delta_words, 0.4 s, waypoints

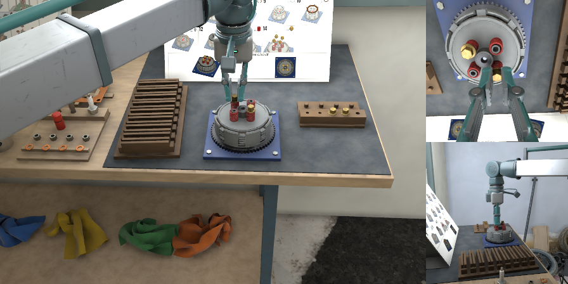R 20 478 690, 0 100 -1, -100 0 10, 11. Base. Camera 581, -3 66 75, 100 5 0

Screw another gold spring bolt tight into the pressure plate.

R left 1 away 1 cw 16 open 15 B500500500
